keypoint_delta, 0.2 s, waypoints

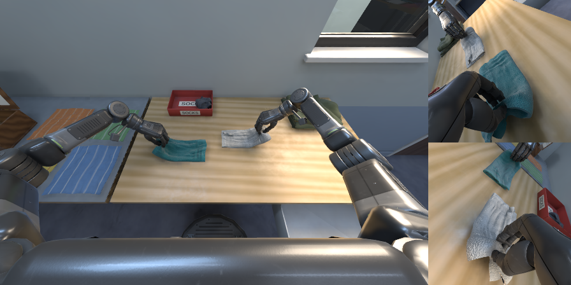R 249 564 471, -4 100 0, -100 -4 0, 3, tips 17 41 122, 20 61 126, 4 57 125, -12 52 122, -28 54 109. L -259 564 393, 4 100 0, -100 4 0, 1, tips 16 -45 121, 22 -61 126, 3 -61 126, -13 -54 122, -28 -56 109. Base. Head 0 54. Camera 1430, 0 81 58, 100 0 0

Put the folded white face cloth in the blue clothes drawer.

R500489500495500500504500500t503527486i500478491m500491496r500501500l500500500 L501489500504500500495500500t503477488i498522491m501511496r500500500l500501500 B500500500 E500500
